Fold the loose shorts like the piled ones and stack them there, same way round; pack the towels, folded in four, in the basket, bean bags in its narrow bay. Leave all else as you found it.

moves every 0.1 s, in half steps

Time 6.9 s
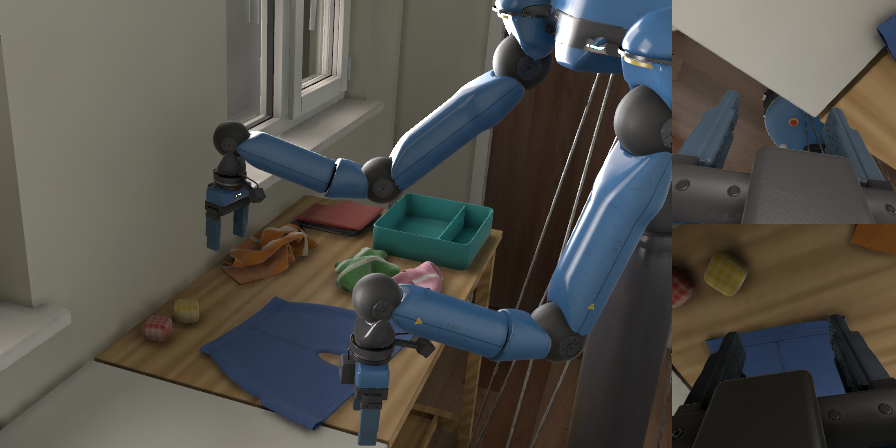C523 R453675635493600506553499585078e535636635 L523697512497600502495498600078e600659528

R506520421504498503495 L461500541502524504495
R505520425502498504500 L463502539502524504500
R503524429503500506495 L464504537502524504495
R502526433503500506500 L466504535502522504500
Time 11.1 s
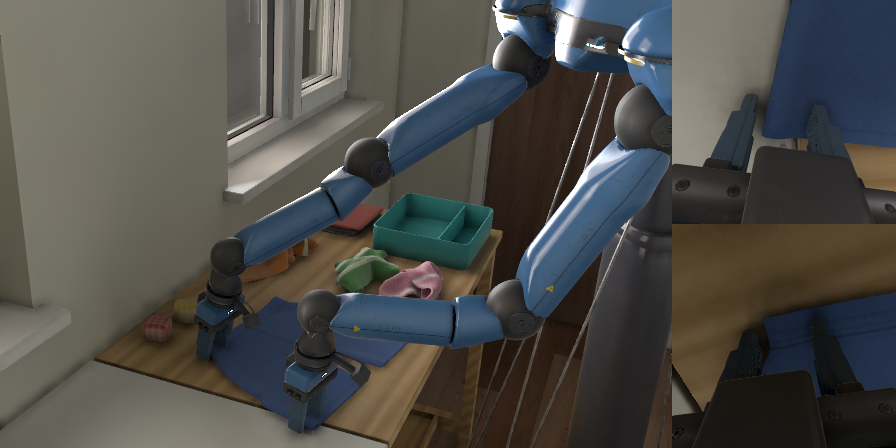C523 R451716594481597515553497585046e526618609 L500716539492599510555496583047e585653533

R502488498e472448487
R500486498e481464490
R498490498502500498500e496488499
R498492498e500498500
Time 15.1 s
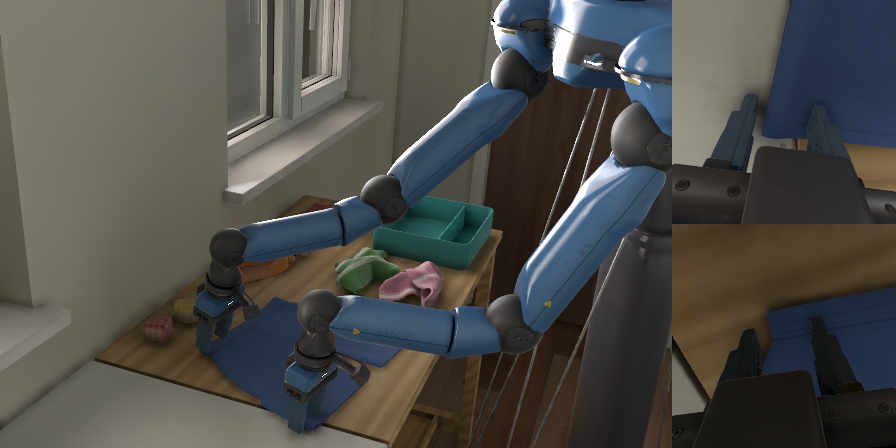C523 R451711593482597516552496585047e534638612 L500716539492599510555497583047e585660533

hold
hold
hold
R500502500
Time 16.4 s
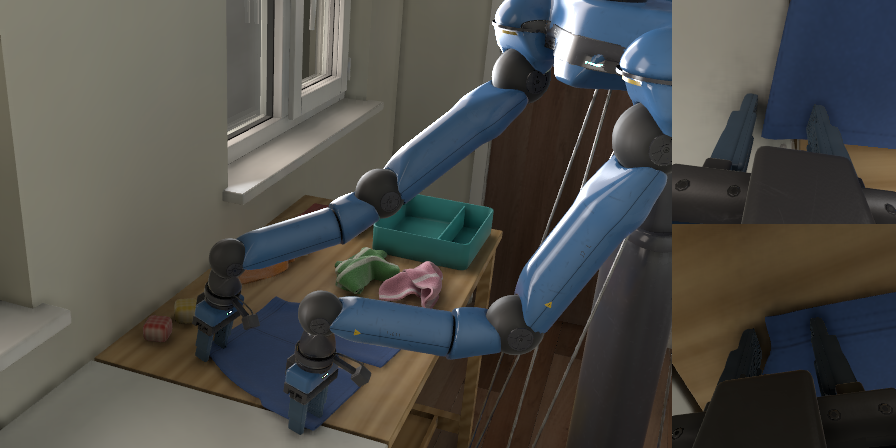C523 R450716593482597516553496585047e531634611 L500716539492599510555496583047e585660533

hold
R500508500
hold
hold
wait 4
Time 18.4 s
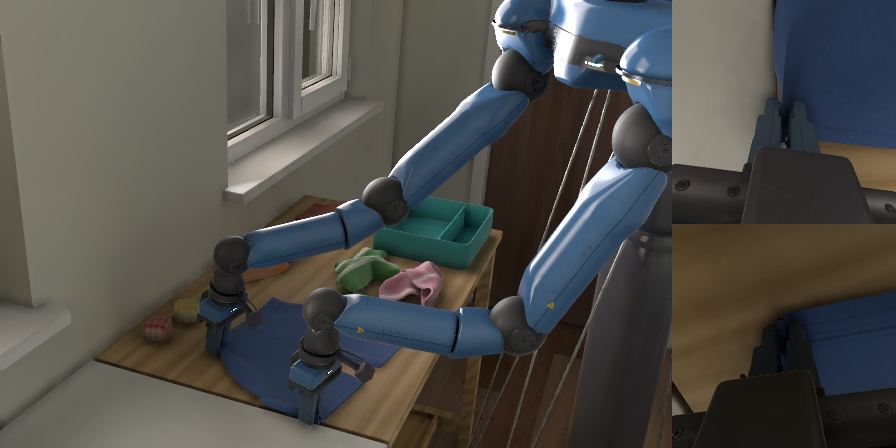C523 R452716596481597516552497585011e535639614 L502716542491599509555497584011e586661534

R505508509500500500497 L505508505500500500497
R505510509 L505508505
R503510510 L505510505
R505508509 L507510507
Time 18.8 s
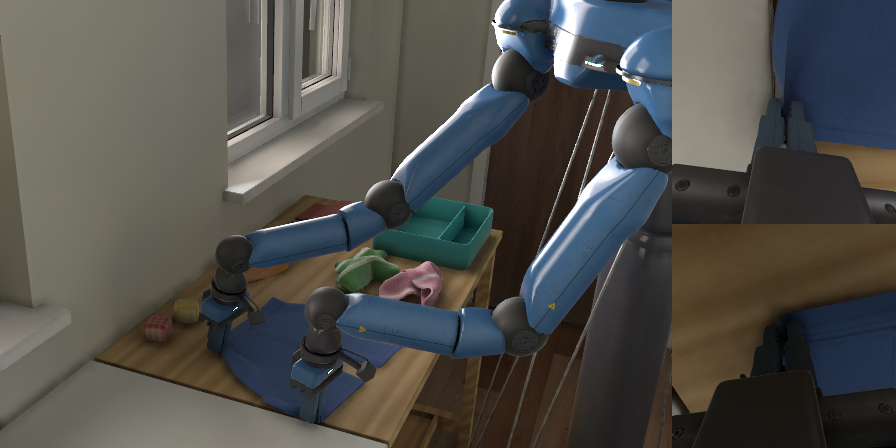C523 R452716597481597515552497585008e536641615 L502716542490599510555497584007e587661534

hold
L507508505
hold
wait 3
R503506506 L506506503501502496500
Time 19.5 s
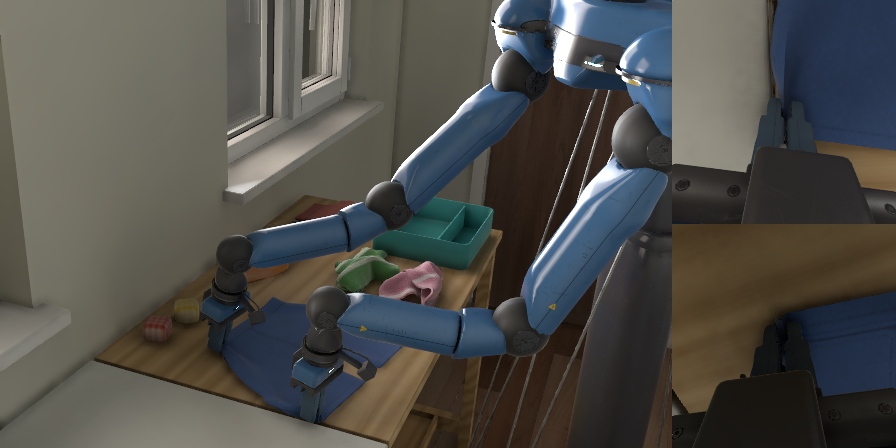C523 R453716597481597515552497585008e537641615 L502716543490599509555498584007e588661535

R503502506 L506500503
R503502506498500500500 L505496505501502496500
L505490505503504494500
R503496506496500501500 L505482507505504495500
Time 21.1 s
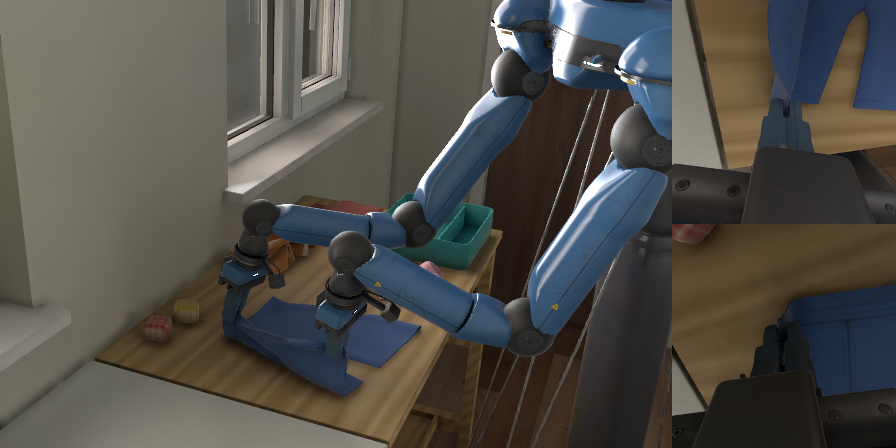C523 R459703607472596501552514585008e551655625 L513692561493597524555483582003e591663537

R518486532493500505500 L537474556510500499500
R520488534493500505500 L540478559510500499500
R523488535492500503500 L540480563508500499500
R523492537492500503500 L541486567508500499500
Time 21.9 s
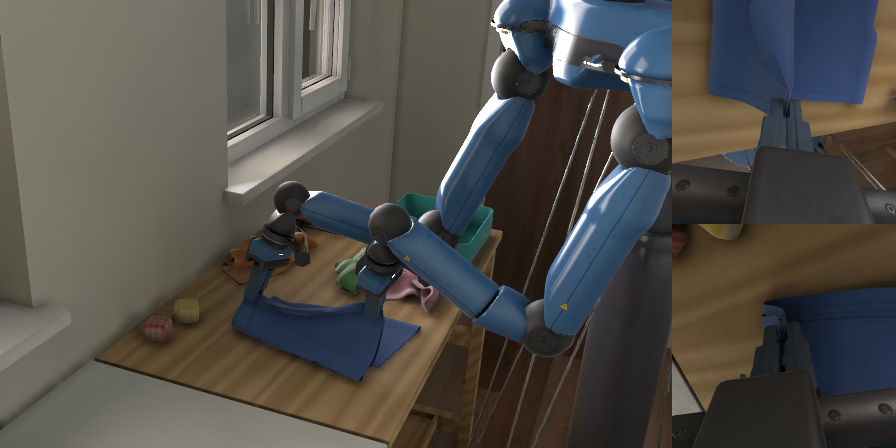C523 R469700623465593490551528582008e565663635 L532687590495594535554473580003e601666542

R523506535493500505500 L543510565507500495500
R521508536493500505500 L538514562507500495500
R520510532493500505500 L538518558506500497500
R518512528493500505500 L535522554506500497500
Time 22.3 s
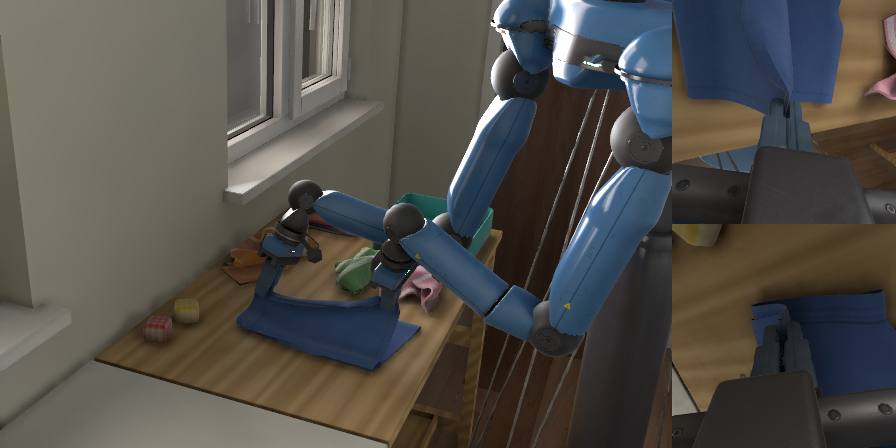C523 R473702631462591484549534580008e573666638 L540691603497592538553469579003e606667544

R517512526492500503500 L532524548508500497500
R515514526492500503500 L530526543507500495500
R513516523495500505500 L525530539505500495500
R512516519495500505500 L522532533506500497500
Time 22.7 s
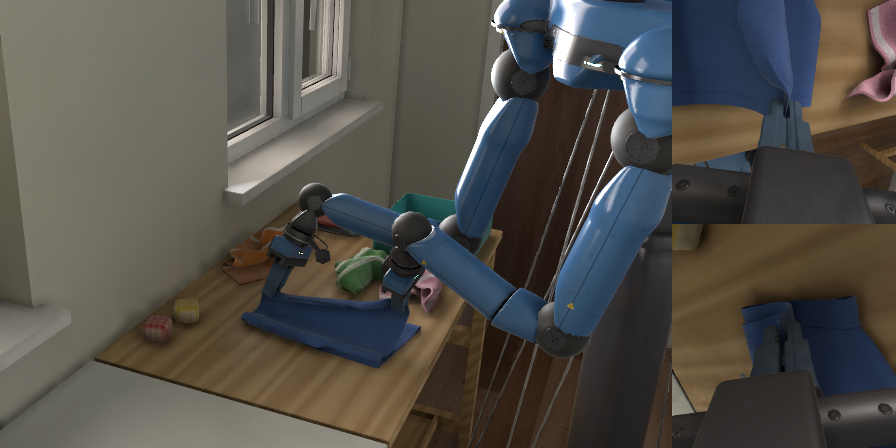C523 R476705636459589480548540578008e578667640 L546697613500591542552464578003e609667544

R510514515495500505500 L520530530506500497500
R508516513495500505500 L517530524506500497500
R505516511494500503500 L514530518
R505516509494500503500 L510528515504500498500
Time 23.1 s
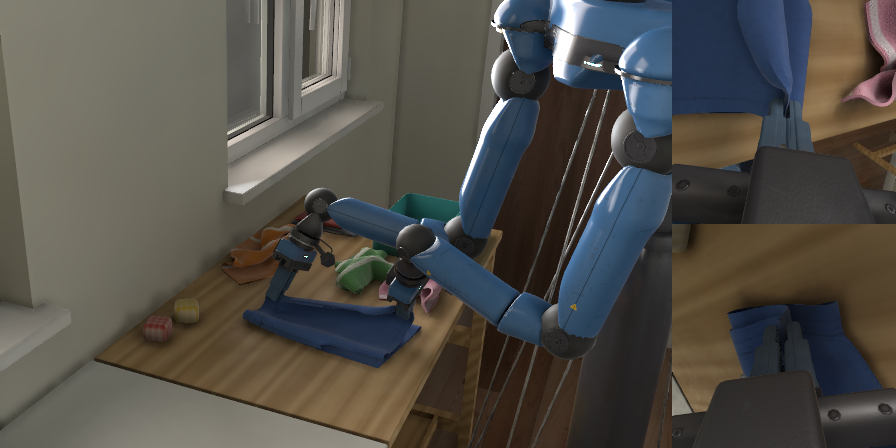C523 R478709639457587475547545576008e581668640 L549704618501589545551461577003e611668544

R505516505494502503500 L509528511506502497500
R502516504496502502500 L509528507504502498500
R501512504497500504500 L507526505504500498500
R502510502497500504500 L502522504504500498500
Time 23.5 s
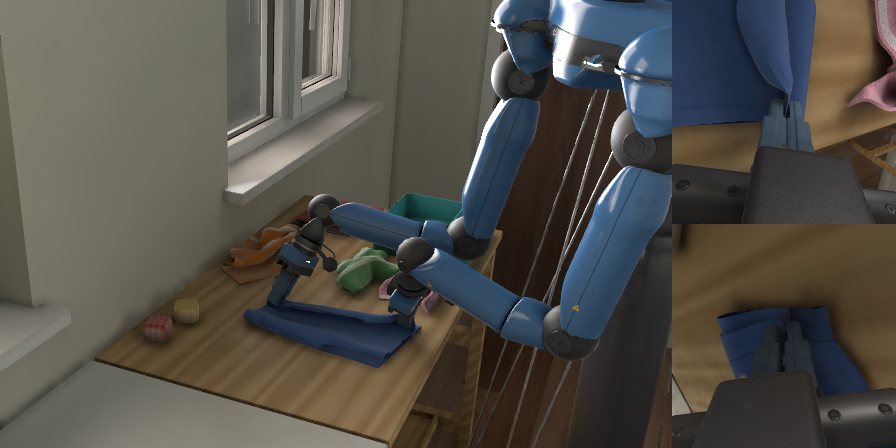C523 R479712640455585473546548574008e583668641 L551710619502588548551458575003e612668543

R500510502496500502500 L502518502
R500508500 L502512500502500498500
hold
hold
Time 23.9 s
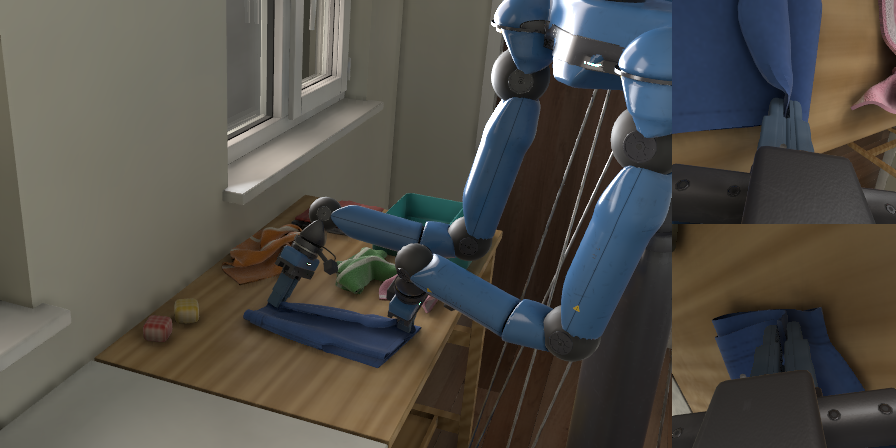C523 R479713640454584471546550574008e584668641 L551712620503587549550457575003e612668543

hold
hold
R500494502500500500514 L499498504500500500519
R502488504500500500536 L497494510502498502540
R505486511 L502492516
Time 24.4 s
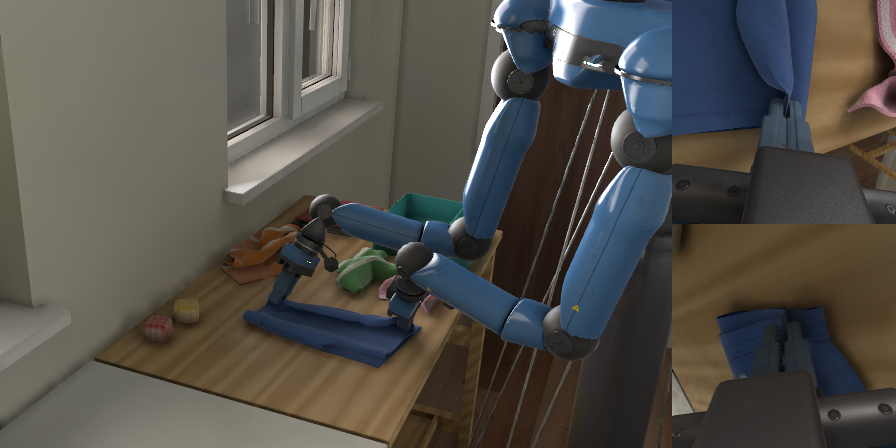C523 R479712640454584471546550574008e584668641 L551712621502587549550457575003e612668543

R510488517502500500540 L508490517504500498540
R513488521502500500540 L512486519506500497540
R515488522502500500540 L512488519506500497540
R517488526502500500529 L512488519506500497537
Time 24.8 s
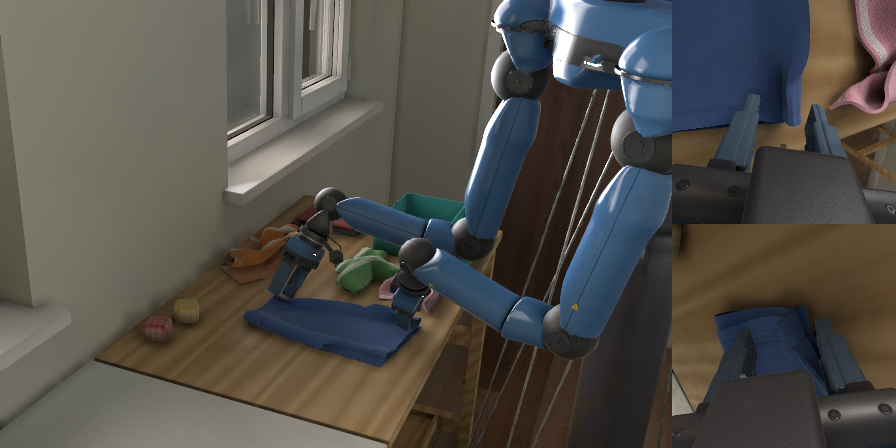C523 R482709645454585473546549575063e585668641 L553709625504585552549453573043e612668544

R520488530 L511488521506500497500
R520486534 L510486519506500497500
R523484537500500498500 L510484517503500496500
R525480541502500498500 L510480513503500496500
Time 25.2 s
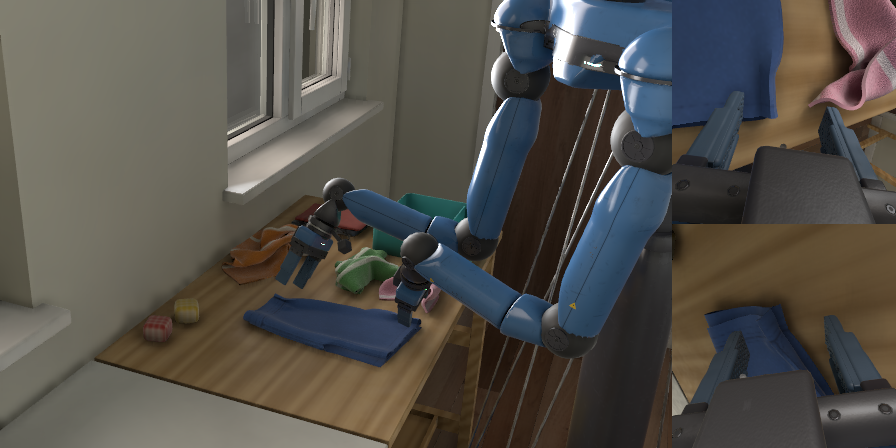C523 R487706653455585473546548575070e587669642 L555706629506583555548449572070e612668545

R528474545 L507474511506500497500
R528466545 L505466505506500497500
R525462539 L502460500504500498500
R518462530 L498460496
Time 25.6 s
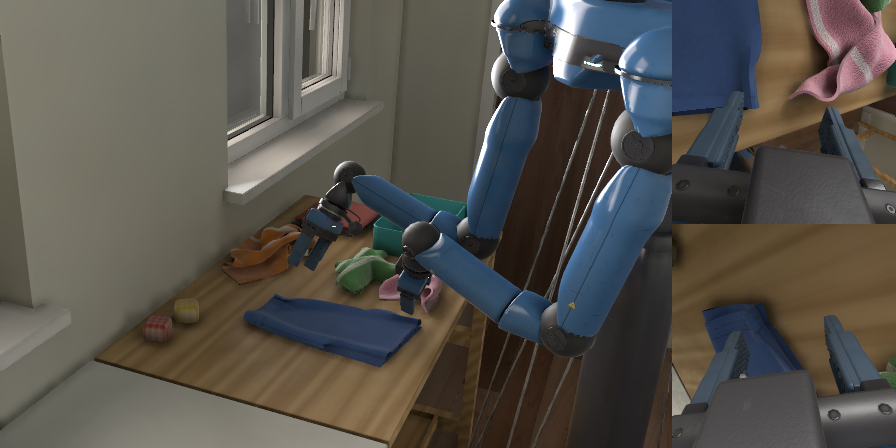C523 R493698662455585473546548575070e588669643 L556698630507581558547446570070e611668545

R513466523 L495466493
R507480511 L495480495
R502494504
hold
hold
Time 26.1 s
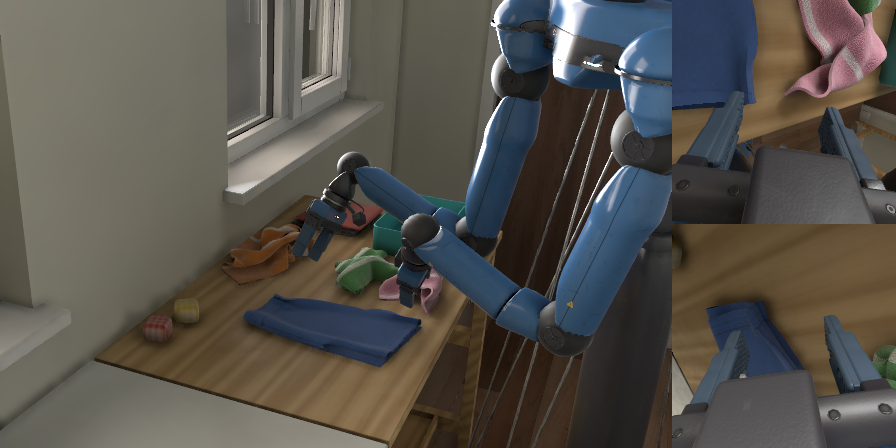C523 R494695665455585474546547575070e587669644 L555695629507581558547446570070e610667546

R505500495504494499500 L488500487498506502500
R513500492508488499497 L474500473495512507497
R521502489512480497500 L458502459491518511500
R526502485514474496500 L449502448490522513500
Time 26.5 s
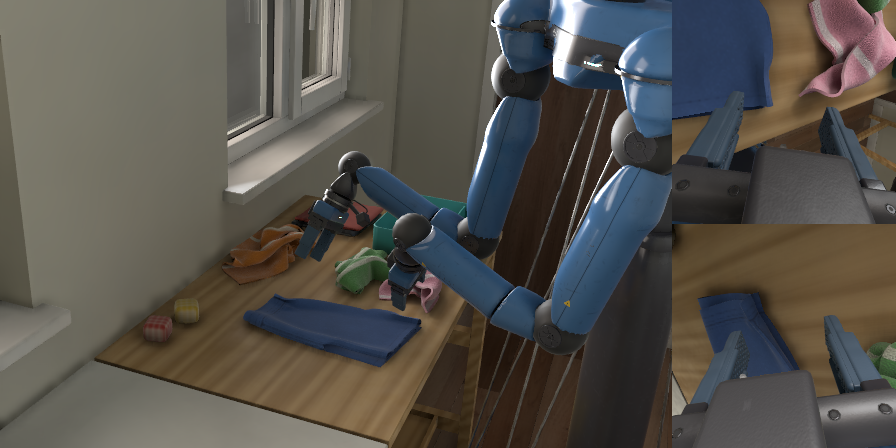C523 R497695663458587475540543581067e588669643 L550695624508584554555451567070e608667546

R530502482514472498500 L445502445490526515500
R528502482514472498500 L447502446488526516496
R528502482514472496500 L447502450486524516500
R526504483514474496496 L450502454488524516500
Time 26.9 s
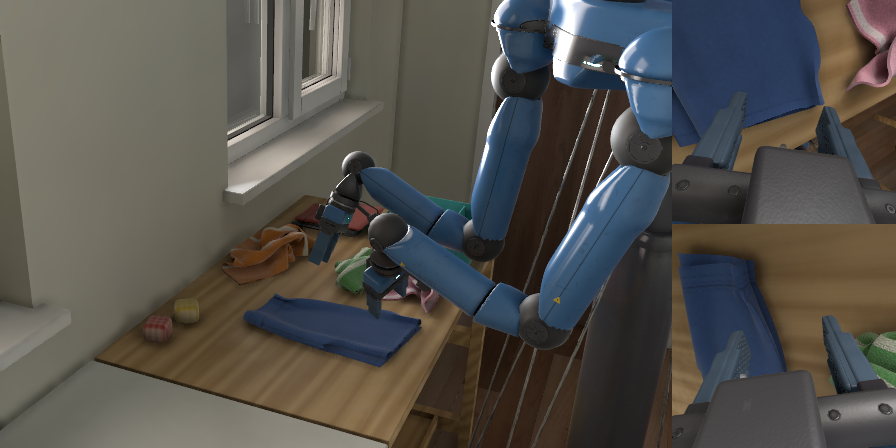C523 R503695659465591476522533592067e591669641 L538695612508589546572463559065e600665547

R526504483516472498500 L453502460488526516500
R524504483516472498500 L457500465488526516497
R524504483514472498500 L460500471488524516500
R522504483514472498500 L463502478488524516500
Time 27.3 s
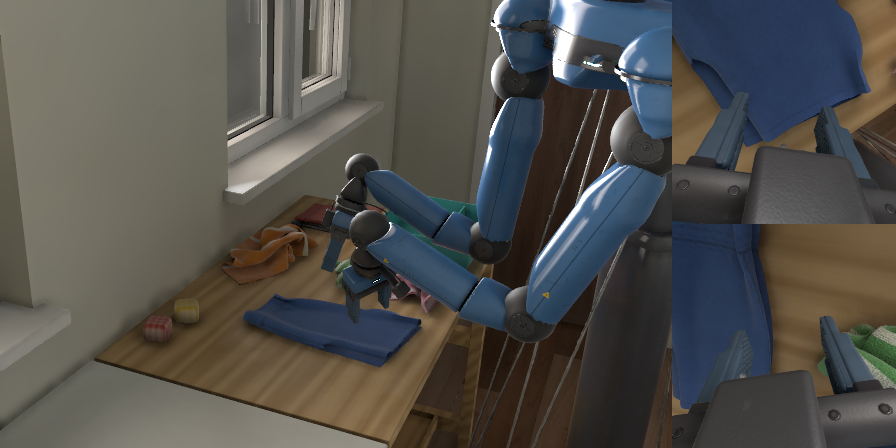C523 R508696656471594480502521598063e595669639 L528696604505593536586477545062e594663549

R522504483514472496500 L468502488488526516500
R522504483514474496497 L471500496490526513500
R520504481512472498500 L476500501491528509500
R520504481510470497496 L478502505493530507497
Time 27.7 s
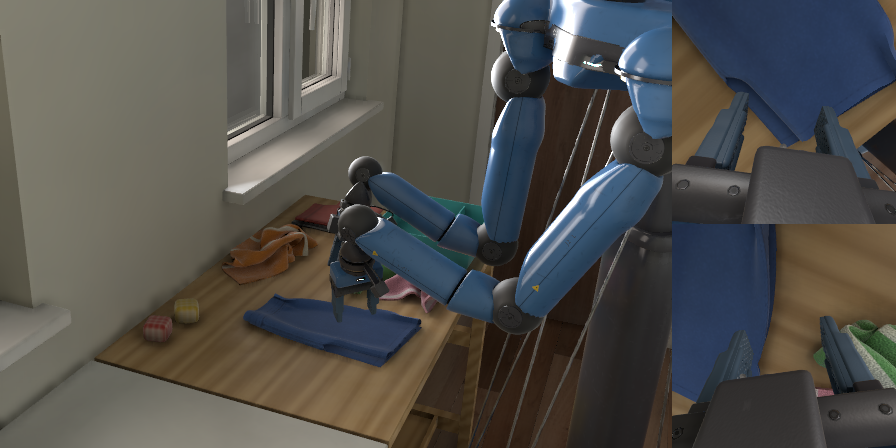C523 R513697652476596484484512598063e598670638 L522696602503596529595488530062e589660551

R520504481507470495500 L483504506493530507500
R520506479507470495500 L483504506493530505500
R517506478508470497500 L481504506495530505500
R517506478508470497500 L480506505495530505497
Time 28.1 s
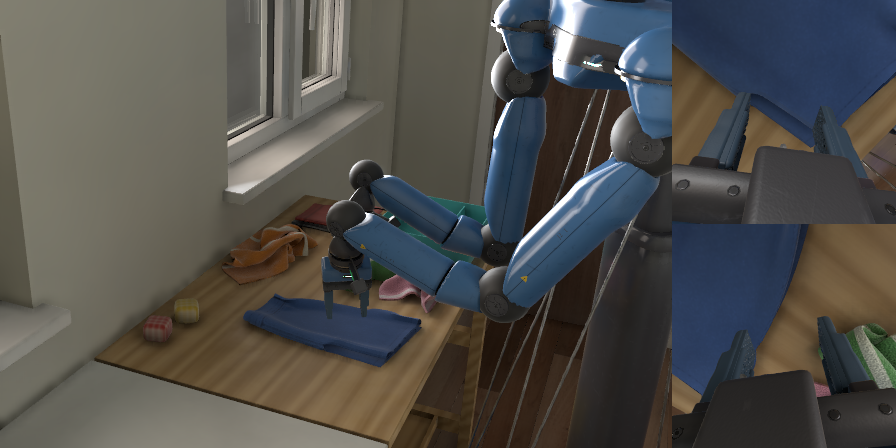C523 R517698648483597486462507592059e600670637 L518697604505597523599493508059e584657555

R515506478506470497500 L480508505493530505500
R513506478505470495500 L480508505493530507500
R513508478507470495500 L482510504495530507500
R513508476508470497497 L483510506495530505500
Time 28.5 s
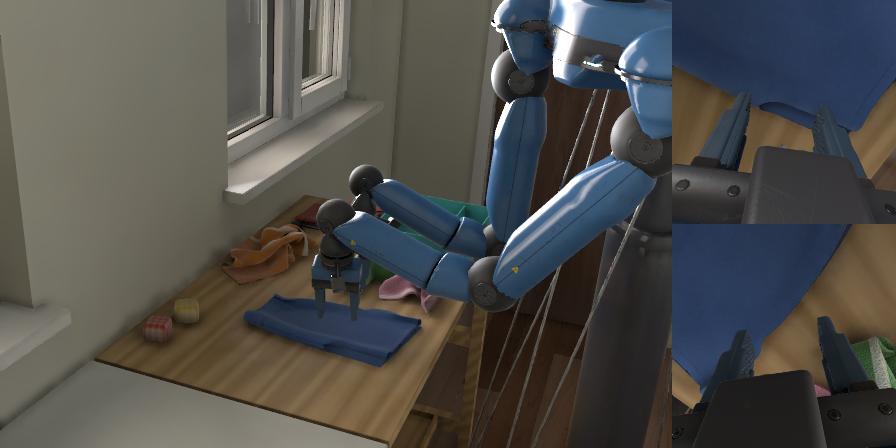C523 R520700642489599488439503579059e601670637 L513699605506599516598497482058e580653558

R513508476508470497500 L483510506493530505500
R513508476508470497500 L483510506493530505500
R511510476505470495500 L484512504493530505500
R509510477505472495500 L484510504495530505500
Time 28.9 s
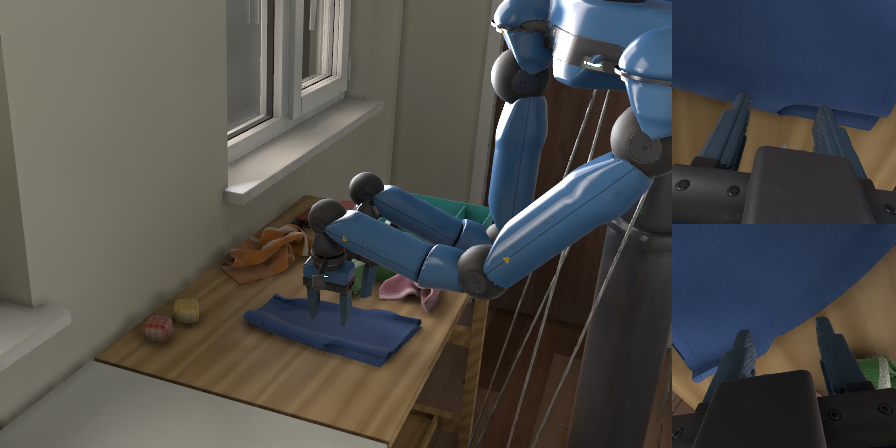C523 R523702637494600492422501563056e602670637 L509702606505599509591499459058e576649561

R508506481506476497500 L486510504497524504500
R506504487504482499500 L490506503497516504500
R503502494502492500500 L496502501498508502500
hold
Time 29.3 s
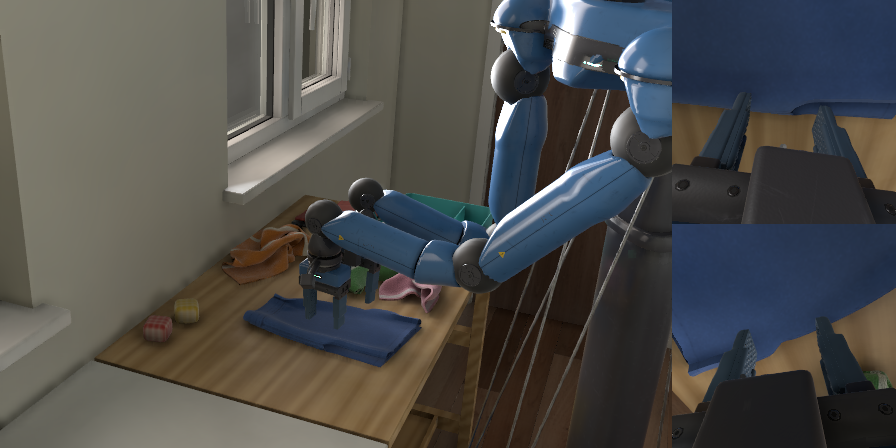C523 R524704634497600495415500552056e602669638 L507704606504600506585500447058e574647563

hold
hold
hold
R498498498
R498498496500498500500 L499500496 B500500499
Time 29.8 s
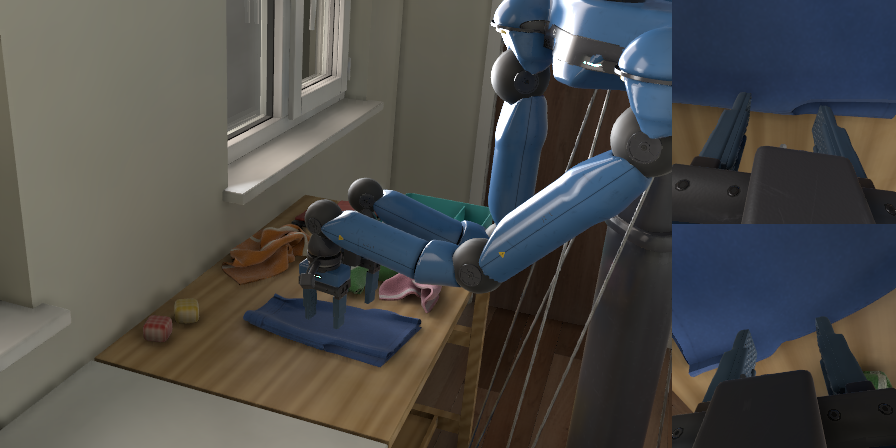C523 R524703634497600495415500552056e602670638 L507703606504600506585500447058e574648563

R499500494 L499500494 B500500497
R499500494500498500500 L501500492500498500500 B500500495
R497500492 L501500490500496500500 B500500494
R495500491500498500500 L498500488 B500500493
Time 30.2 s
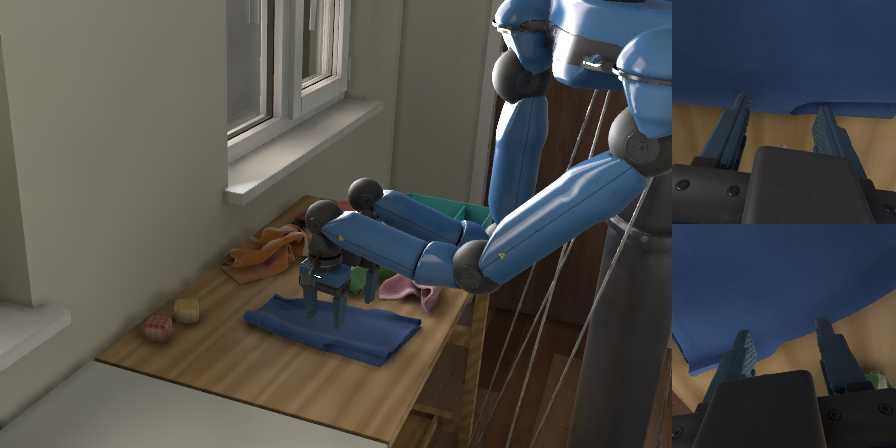C523 R524703634497600495415500552056e602670638 L507704606504600506585500448058e574648563

R495500489500496500500 L498500486500496500500 B500501492
R496500486500496500500 L498500484 B500501491
R496500484500496500500 L498498482500496500500 B500501489
R494498483500494500500 L497498480500494500500 B501500488
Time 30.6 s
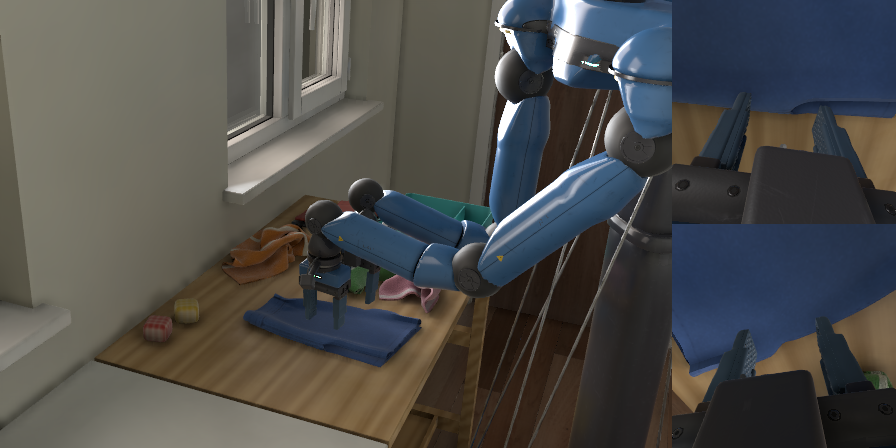C523 R524704634497600495415500552056e602670639 L507703606504600507585500448058e574649562

R492498481500494500500 L497500480498494500500 B501500487
R490500481500494500500 L497500478498494500500 B500500486
R491500479498494500500 L497500474500494500500 B500501485
R493498477498494500500 L498500472500494500500 B500501484
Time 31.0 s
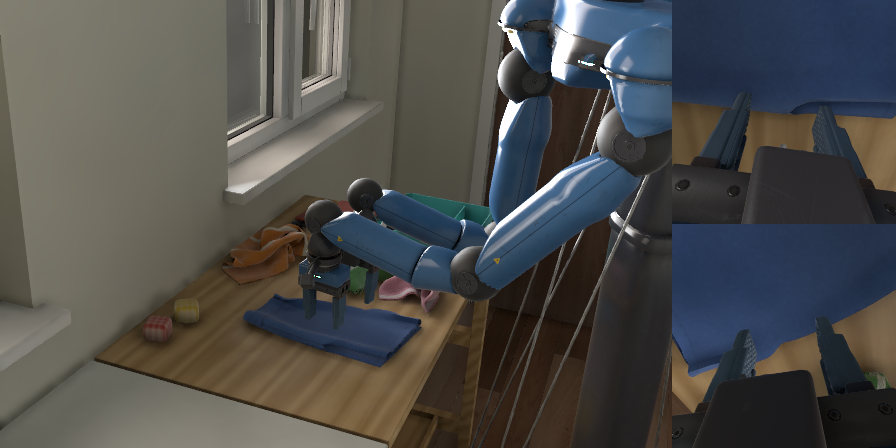C523 R524703634497600494415500552056e602670640 L507704606504600506585500448058e573651562

R491498475500494500500 L498498472500494500500 B500501483
R489500475500492500500 L498500470500494500500 B500501482
R489500473500492500500 L496500470500492500500 B501501481
R488500471500492500500 L496500468500492500500 B501501480
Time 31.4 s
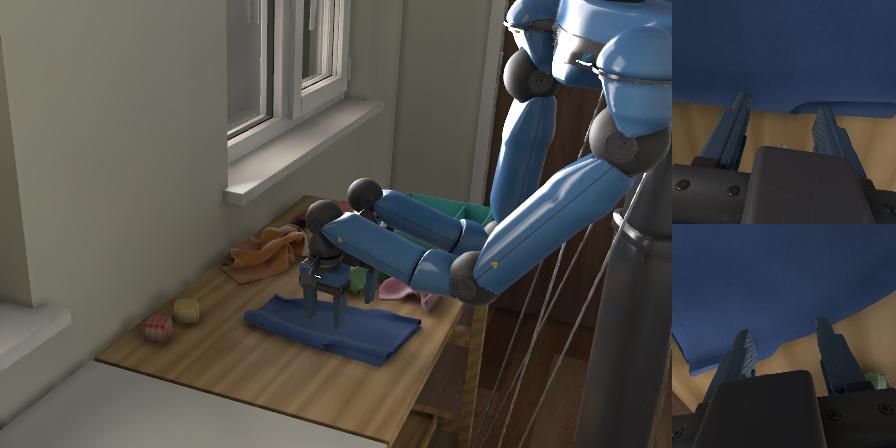C523 R524703634497600495414500552056e602669641 L507703606504600506585500448058e573653561

R488500471500492500500 L496500466500492500500 B500501479
R488498471500492500500 L495500464500492500500 B500501479
R490498469500492500500 L497498464500490500500 B500501479
R490500469498492500500 L497500464500490500500 B500501478
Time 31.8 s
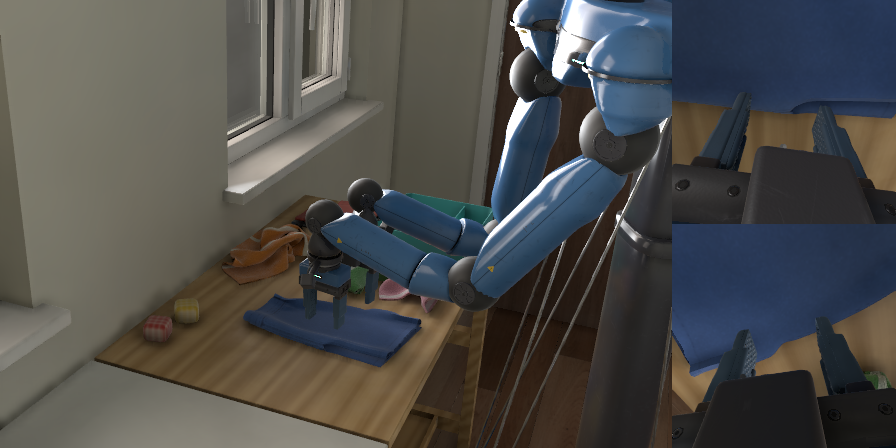C523 R524703634497600495415500552056e602669641 L507703606504600507585500448058e572655560

R486500468498490500500 L495502462500492500500 B500501477
R486498468500490500500 L495498462500492500500 B501501477
R486500468500490500500 L495500462498490500500 B501501476
R488500465500490500500 L495500460498490500500 B501501476
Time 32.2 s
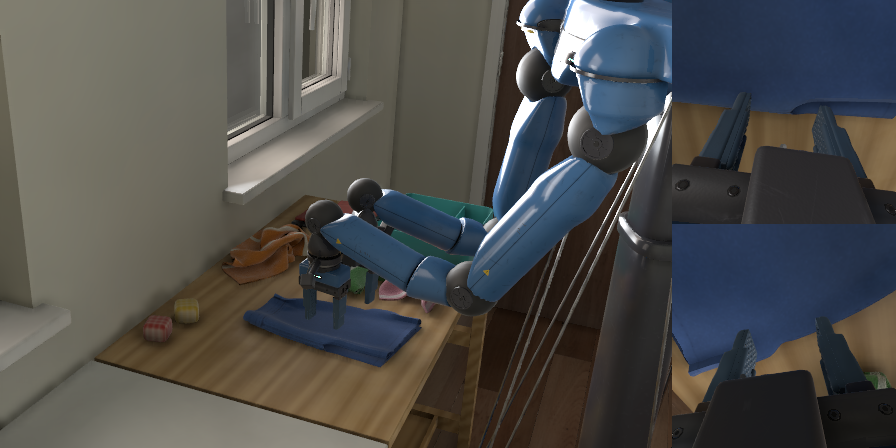C523 R524704634497600495414500552056e602669642 L507704606504600506585500448058e571657560

R488498465500490500500 L497500460500490500500 B500501476
R488498465500492500500 L497500460500490500500 B500501476
R486500466498492500500 L497498460500490500500 B500501475
R486500466498490502500 L497498460500490500500 B501501475
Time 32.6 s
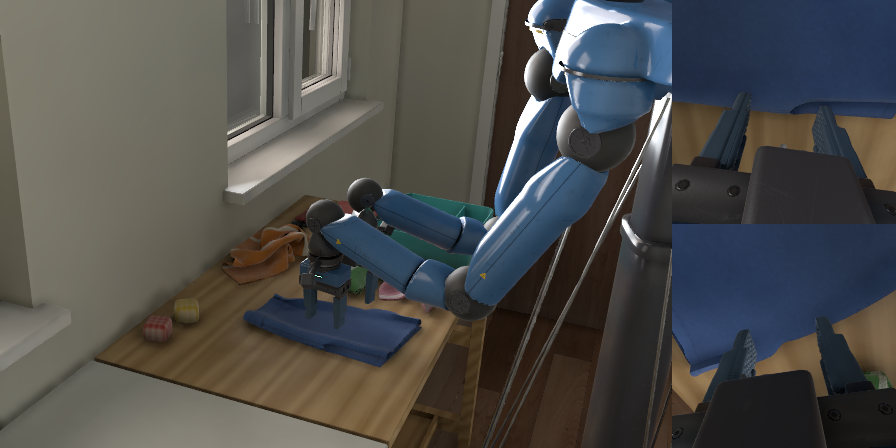C523 R524703634497600494415500552056e602668643 L507703606503600507585500448058e571659559

R486500468500490500500 L495502460500490500500 B501501476
R486500466500490500500 L495500460500492500500 B500501476
R486498466500490500500 L495500460500492498500 B500501476
R490498467500490500500 L497498460500490500500 B501501476
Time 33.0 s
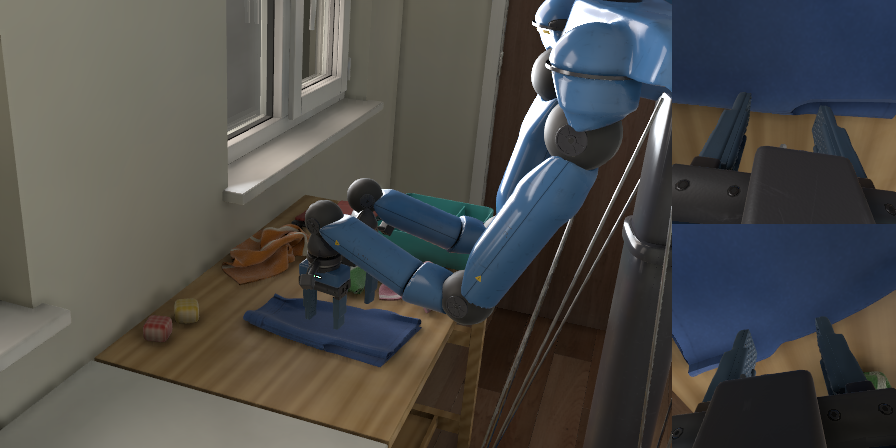C523 R524703634497600495415500552056e602668643 L507704606504600507585500447058e570661559

R490498467500490500500 L497500462498490500500 B501501476
R486500468500492500500 L495502462498490500500 B500501477
R486500468498492500500 L495500462500492500500 B500501477
R488500469498490500500 L497498464500492500500 B500501477
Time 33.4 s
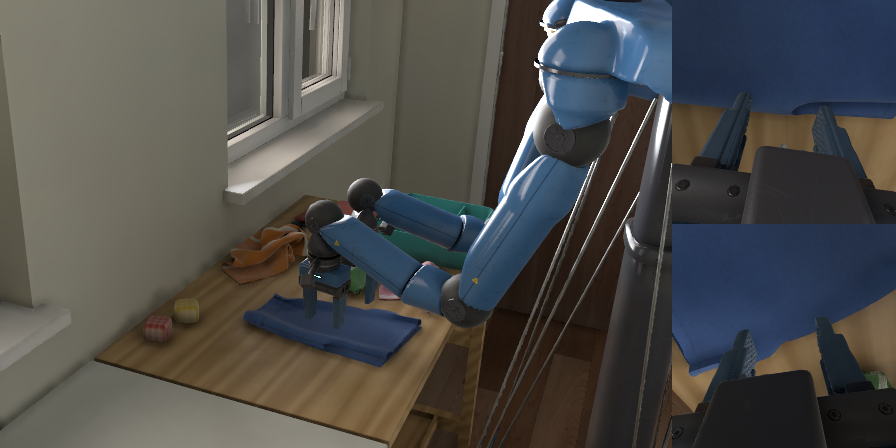C523 R524704634497600494415501552056e603667643 L507704607504600506585500447058e570663559

R488498469500490500500 L497500464500492500500 B500501478
R488498469500492500500 L496500466500492500500 B500501480
R488500471500492500500 L496500468500492500500 B501501480
R489500473500492502500 L496500468500492500500 B501501480
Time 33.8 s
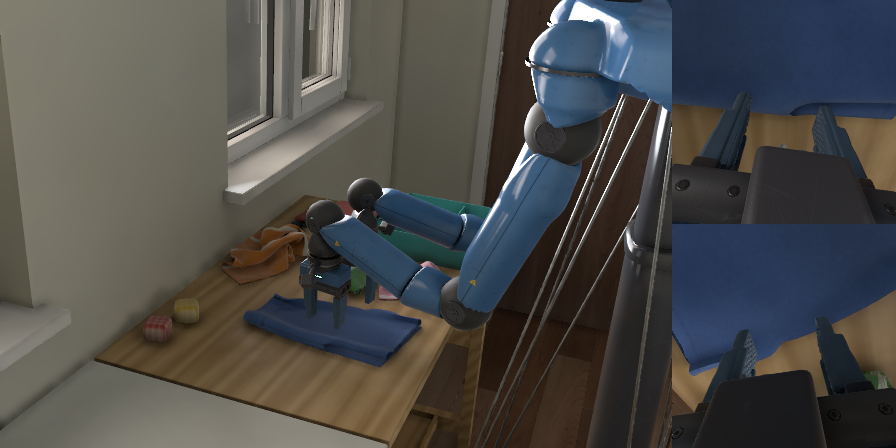C523 R524703634497600495415500552056e603666642 L507704607504600507585500447058e569664559

R489500475500494502500 L496500470500492500500 B500501481
R491498475500494500500 L496498472498492500500 B500501482
R493498477500492500500 L498498472498494500500 B500501483
R491500479500494500500 L498500472500494500500 B500501484
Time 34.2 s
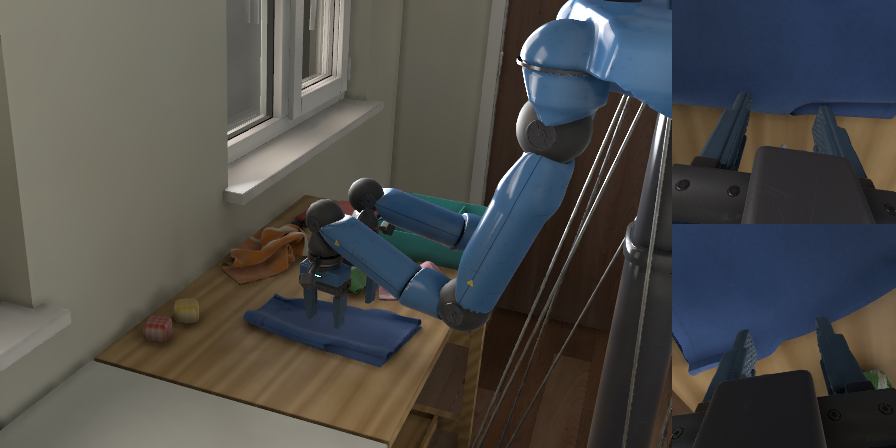C523 R524703634497600495415500552056e603665642 L507703607504600506585500447058e569665559

R491500479498494500500 L497500476500494500500 B500501486
R492498481498494500500 L497500478500494500500 B501500487
R494500483500496500500 L497500480500496500500 B501500487
R494500485500496500500 L498500482500496500500 B500501488
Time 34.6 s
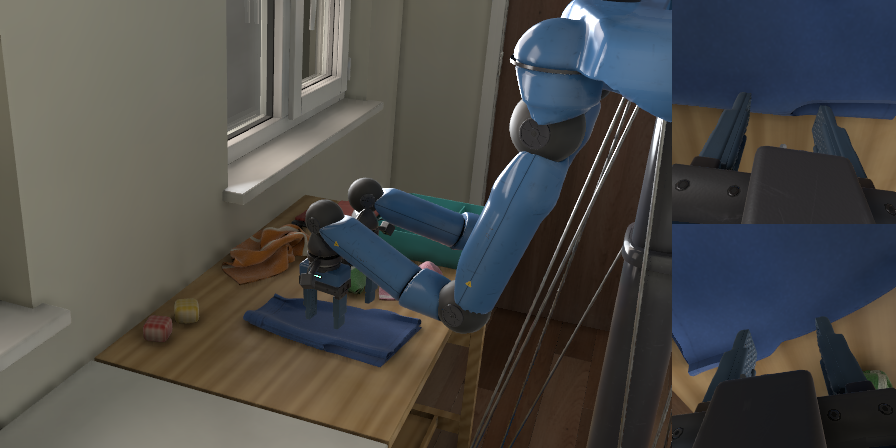C523 R524704634497600494415500553056e604665642 L507704607504600506585500447058e569666559

R494500485500496500500 L498500484500496500500 B500501490
R494498485500496500500 L498498484500496500500 B500500491
R495498489500496500500 L498498486500496500500 B500500492
R497500492 L499500490 B500500493
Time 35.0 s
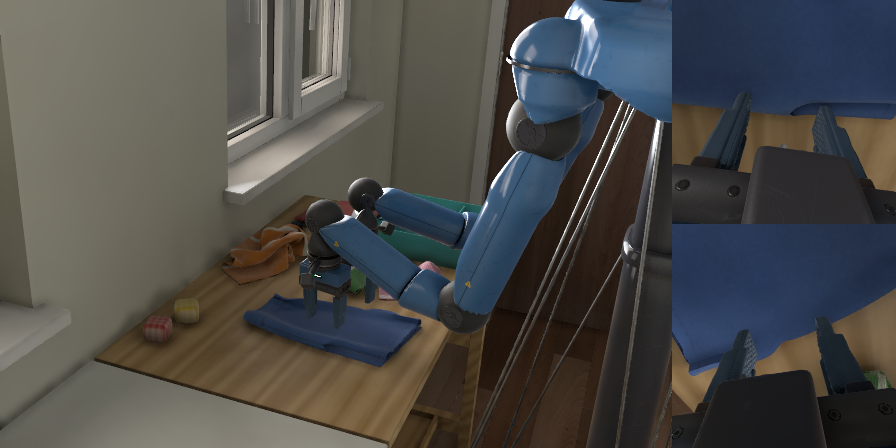C523 R524703634497600494415500552056e603664642 L507703607504600507585500447058e569666560

R499500494500498500500 L499500492500498500500 B500500494
R499500494 L499500492 B500500496
B500501497
R498498496
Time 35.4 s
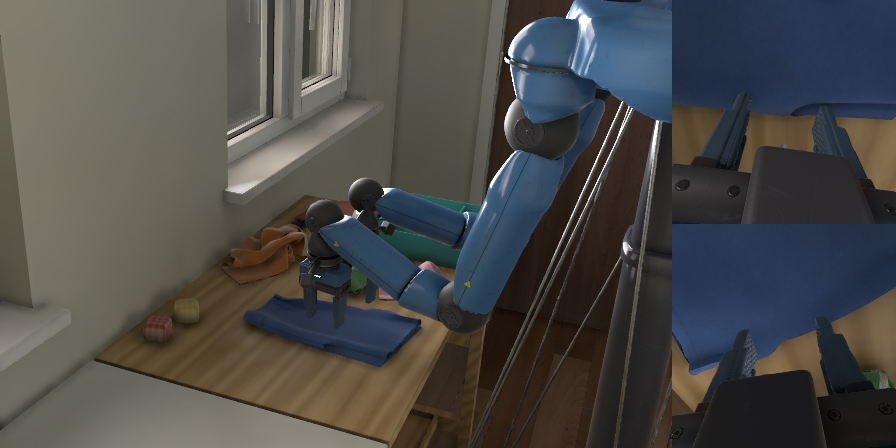C523 R525703634497600494415500553056e604664642 L507704607504600507585500447058e569667560

hold
R500500500
hold
hold
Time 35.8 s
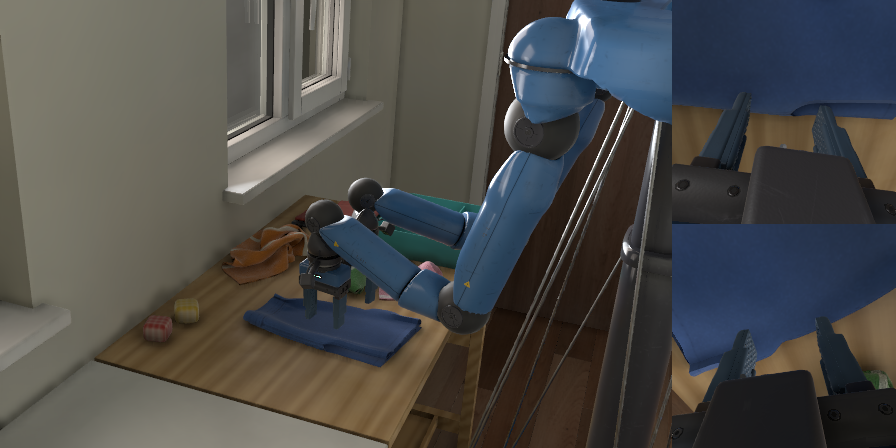C523 R524703634497600494415500553056e604664641 L507704607504600506585500447058e569667560

hold
hold
R500512500 L500512500
R500526500 L502526500498498500500
R502534502 L502534500
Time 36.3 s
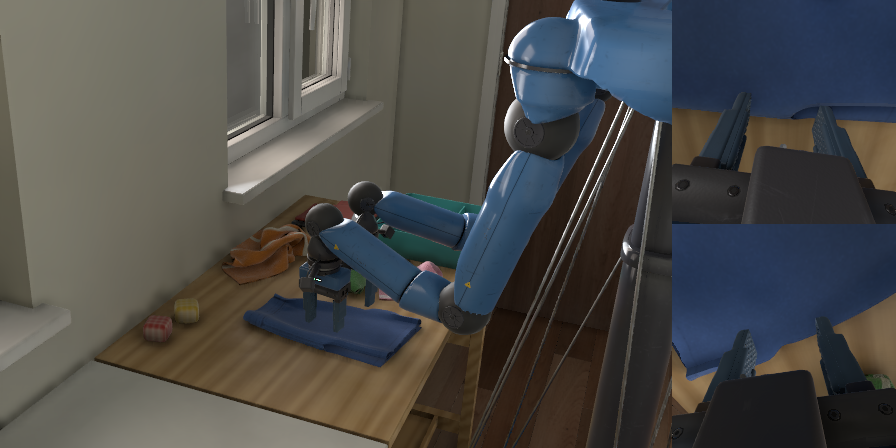C523 R524706634497600495415500553056e604664641 L507706607504600506585500447058e569667559

R502534502 L502534500
R502530500 L502530500
R500526500 L502524500
R500518500 L500518500
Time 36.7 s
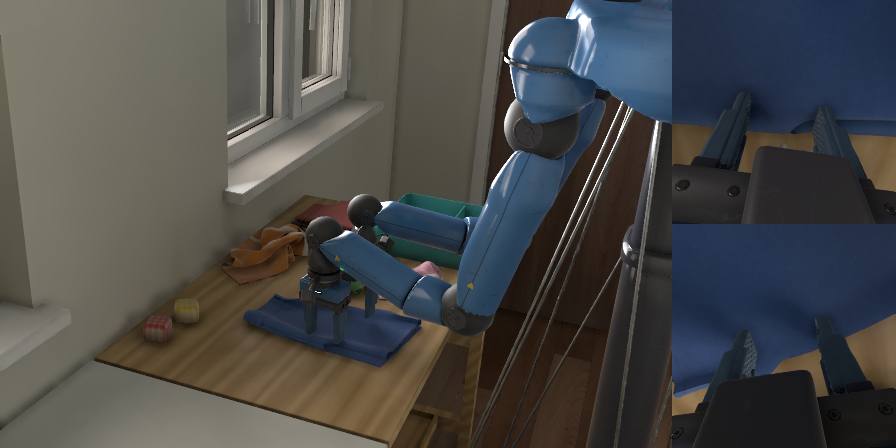C523 R525713634497600494415500553056e606664642 L508713607504600506585500448058e570667559

R500512500 L500512500500500500497
R500506500 L500506500500500500508
hold
hold
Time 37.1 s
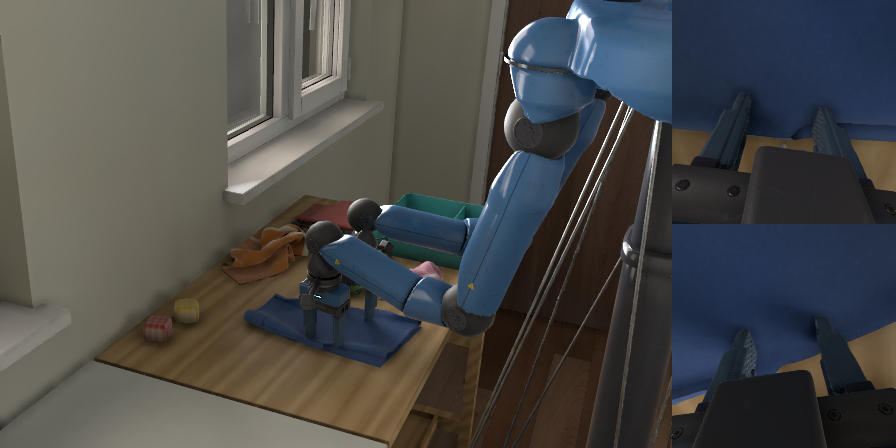C523 R525715634497600495415500553056e606665642 L508715607504600506585500448056e570667558

hold
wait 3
R500504500 L502502500
R500506500 L502504500
R500506500 L500504500
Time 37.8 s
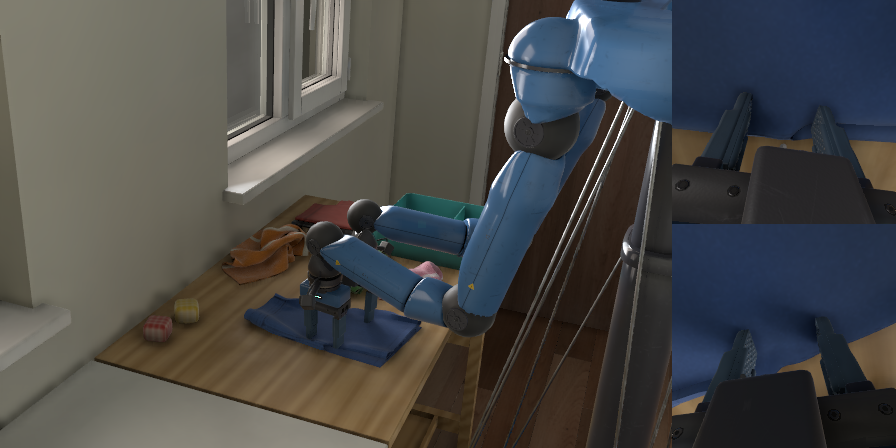C523 R525716634497600495415500553056e606665642 L508715607504600506585500448056e571667558

L500504500
R500504500
L500504500
L500506500
R500506500
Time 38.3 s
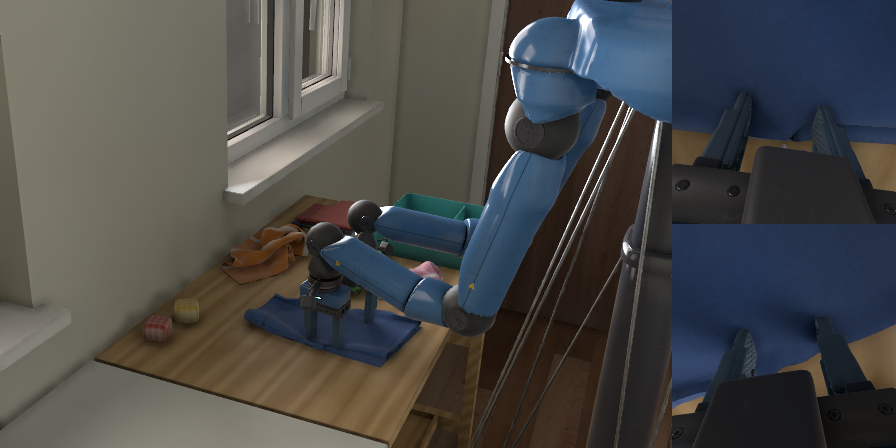C523 R525716634497600495415500553056e606665642 L508716607503600506585500448056e571667558

hold
hold
hold
R500506500498498500493 L500504500500500500493
hold
